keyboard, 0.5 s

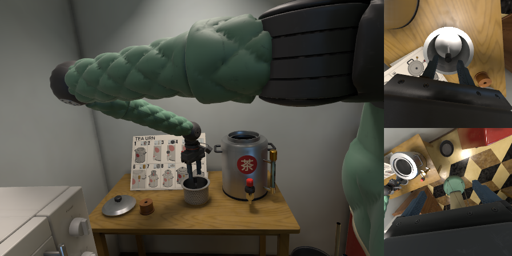R 552 -109 834, 0 100 0, 97 0 -26, 110. L -23 458 908, 0 100 0, -72 0 -70, 44. Base. Camera 595, -2 25 97, 100 8 0

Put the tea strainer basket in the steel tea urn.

L> f26 s1
